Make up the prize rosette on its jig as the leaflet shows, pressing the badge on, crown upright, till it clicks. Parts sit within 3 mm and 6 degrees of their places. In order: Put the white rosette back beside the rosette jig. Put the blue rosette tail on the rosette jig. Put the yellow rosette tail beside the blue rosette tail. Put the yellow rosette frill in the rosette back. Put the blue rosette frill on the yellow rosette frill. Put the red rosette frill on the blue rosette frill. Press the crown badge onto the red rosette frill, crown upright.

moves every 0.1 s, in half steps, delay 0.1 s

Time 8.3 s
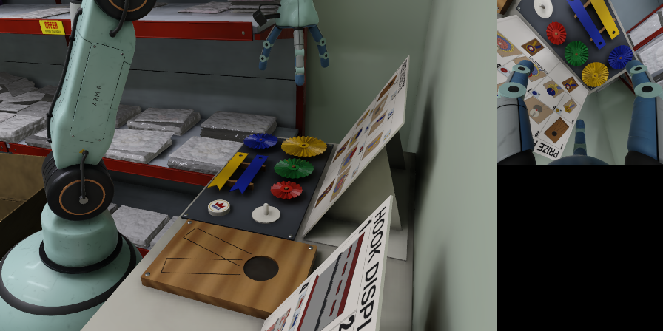C530 R525563461499600500499500600142t500418647i571541647m429541647e449513421

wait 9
Rt500501500i499500500m501500500
R496506493500502500500t500512500i490494500m510494500
R492516485500504500500
R489528472500508500500t500511499i491495499m509495499
R484542461500510500500t500507499i491495499m509495499
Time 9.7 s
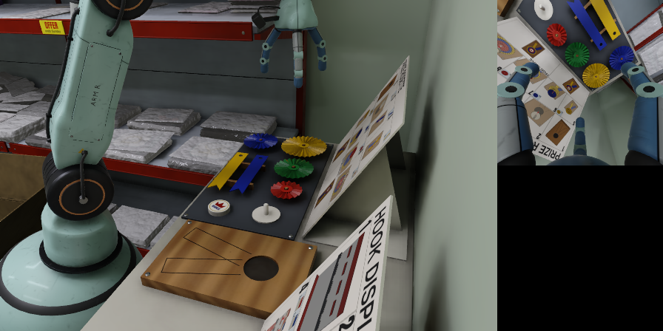C530 R524565460499600500501500600129t500428647i563536647m437536647e447513420

R477554448500512500500t500506500i490495500m510495500
R471564437500512500500t500505500i490494500m510494500
R471568431500512500500t500506500i489494500m511494500
R472570433498512500500t500507500i490494500m510494500
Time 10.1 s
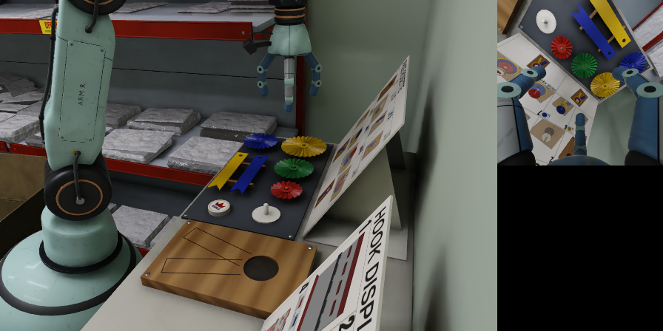C530 R519577449499600501510499600107t500436647i552530647m448530647e439510414

R469572431498512500500t500508500i490494500m510494500
R469570431498512499500t500508500i490494496m510494496
R469570431498512499500t500508500i490494493m510494493
R472570433500510500500t500509500i489494488m511494488
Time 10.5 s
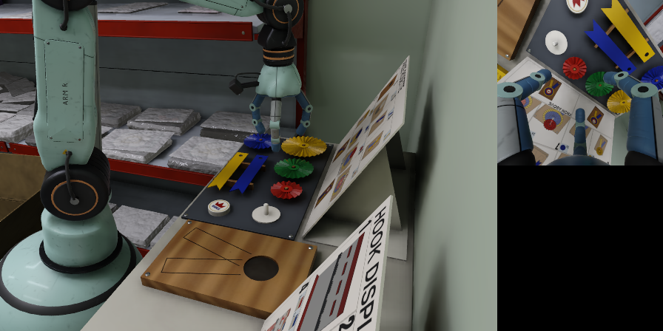C530 R513592433500600501519500598082t500445647i540523646m460523646e431507410

R474576434500512500500t500510499i489494489m511494489
R476576442498512500500t500512494i490494493m510494493
R480570458498512500500t500512490i495497497m505497497
R487558472498512499500t500512488i496497499m504497499
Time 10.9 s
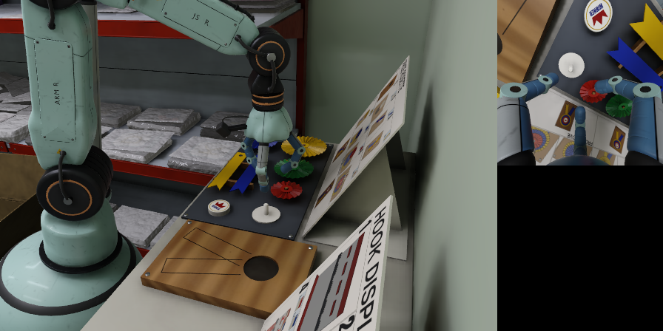C530 R507609419500600501527499596053t500457645i526515633m474515633e429507410

R494544485498510499500t500511492i497498500m503498500
R499528494500506500500t500508496
R500512500t500506499i499500500m501500500
Rt500499501i493496496m507496496
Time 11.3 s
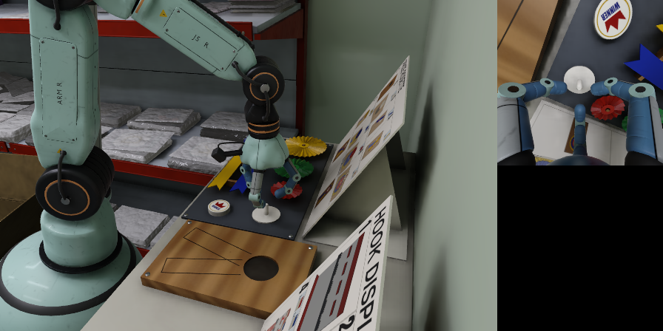C530 R505619415500600500534500594037t500472633i522513633m478513633e432508410

R498500500t500495501i499500500m501500500
Rt500503499i499499500m501499500
R500504500t500508499i498498502m502499502
R500520498t500508499m503498501
